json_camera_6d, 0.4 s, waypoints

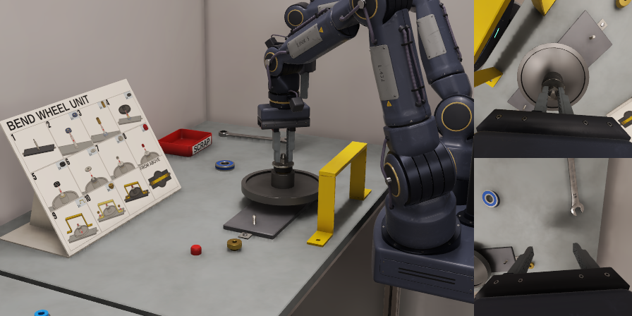R 168 -166 2016, 0 95 32, 45 -29 84, 80. L 106 -4 1678, 1 95 32, -98 7 -17, 18. Base. Camera 1527, -1 -94 -33
{"right": {"position": [0.168, -0.166, 2.016], "rotation": [-0.892, -0.141, 0.429, 0.451, -0.288, 0.845], "gripper": 0.080}, "left": {"position": [0.106, -0.004, 1.678], "rotation": [0.180, 0.315, -0.932, -0.984, 0.069, -0.167], "gripper": 0.018}, "base": [0.000, 0.000, 0.000]}

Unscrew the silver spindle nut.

{"right": {"position": [0.167, -0.166, 2.016], "rotation": [-0.890, -0.144, 0.433, 0.457, -0.285, 0.843], "gripper": 0.080}, "left": {"position": [0.106, -0.005, 1.679], "rotation": [0.191, 0.315, -0.930, -0.981, 0.073, -0.177], "gripper": 0.031}, "base": [0.000, 0.000, 0.000]}
